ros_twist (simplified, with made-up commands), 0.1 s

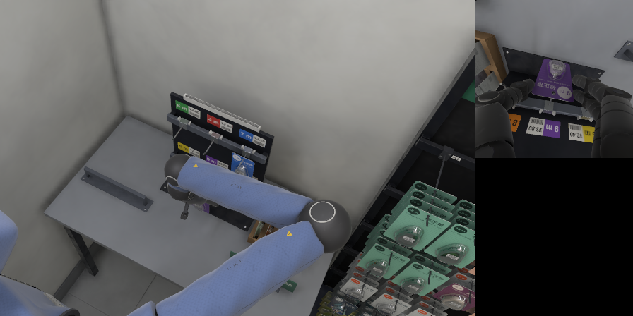R 702 -124 166, 43 1 -90, -15 99 -6, 71, tips 0 -48 176, 15 44 177, -15 47 177. Base. Camera 31 -492 1533, 53 20 -82, 45 -89 8

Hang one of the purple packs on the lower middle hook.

twist: {linear: {x: 0.022, y: 0.000, z: -0.016}, angular: {x: 0.00, y: 0.00, z: 0.00}}
gripper: {position: 0.056}
thumb: {thumb_x: 0.000, thumb_y: 0.000, thumb_z: 0.000}
index: {index_x: 0.000, index_y: 0.000, index_z: 0.000}
middle: {middle_x: 0.000, middle_y: 0.000, middle_z: 0.000}
cmd_vel: {linear: {x: 0.000, y: 0.000}, angular: {z: 0.00}}
